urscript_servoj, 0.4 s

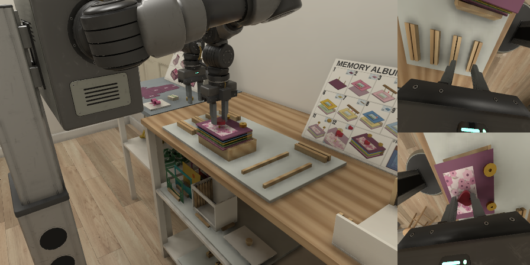R joints 98 4 -111 106 -68 3 -77, 443 -33 123, 0 1 -100, 100 -3 -1, 31. L joints 100 24 -112 111 -70 2 86, 479 172 133, 0 0 -100, -100 -1 0, 36. Torso joints 784. Base. Camera -115 -812 512, 47 78 -41, 84 -54 -5
servoj([1.7128, 0.0639, -1.9315, 1.8441, -1.1826, 0.0461, -1.3517]) # right
rq_move(184) # right
servoj([1.7372, 0.4184, -1.9551, 1.9339, -1.2189, 0.0295, 1.4999]) # left
rq_move(170) # left
set_torso([0.784])
set_base([0.000, 0.000, 0.0000])

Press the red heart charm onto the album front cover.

servoj([1.6973, 0.0619, -1.9425, 1.8401, -1.1735, 0.0204, -1.3636]) # right
rq_move(254) # right
set_base([0.000, 0.000, -0.0005])
